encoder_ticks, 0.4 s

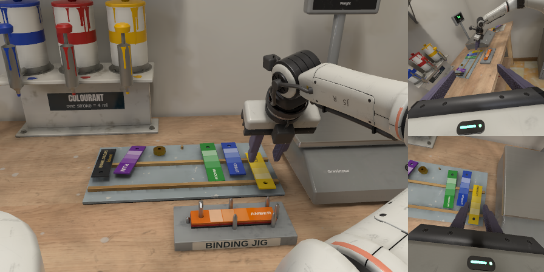R joints 119 74 -121 87 -97 58 28, 578 -531 72, 53 -12 -84, -22 -98 0, 42. L joints 59 37 -21 141 -97 77 4, 362 15 279, 39 -84 -38, -91 -29 -30, 128. Torso joints 315. Camera -45 -192 458, 85 -28 -44, -31 -95 1
3401,2892,672,3036,945,2704,2361,42,2723,2472,1807,3649,939,2930,2091,128,315

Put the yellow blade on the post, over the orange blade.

3383,2893,668,3039,936,2684,2370,42,2723,2472,1807,3649,939,2930,2091,128,315
